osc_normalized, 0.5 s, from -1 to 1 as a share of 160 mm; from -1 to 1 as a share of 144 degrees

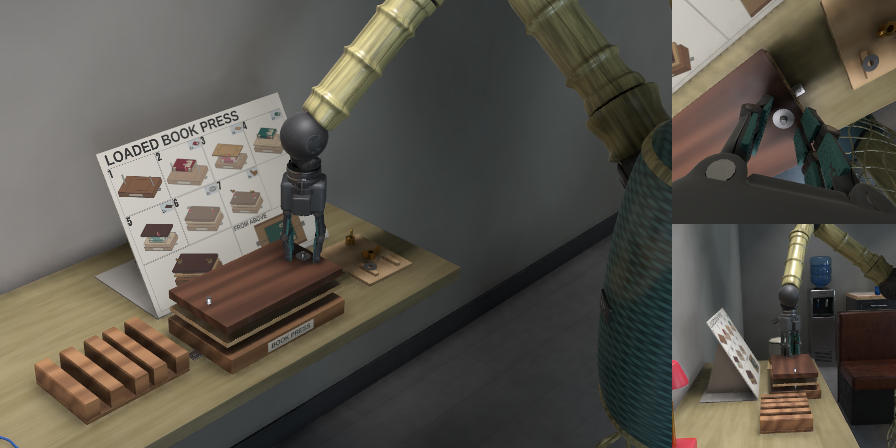R 674 -378 118, 0 0 -100, -100 7 0, 40. Camera 629 1368 1139, -1 -87 -49, -100 -1 3

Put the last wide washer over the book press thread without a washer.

[-0.209, -0.146, 0.290, 0.004, 0.000, 0.091, 0.28]
